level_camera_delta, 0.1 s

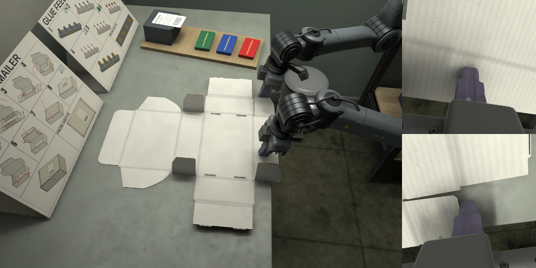R 206 777 789, -17 98 3, 9 -1 100, 0. L 181 774 555, -20 97 12, 2 -12 99, 0. Base. Camera 791, 0 78 63, 100 0 0

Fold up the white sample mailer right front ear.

R498501491499500500501 L501504499500500500500 B500500500
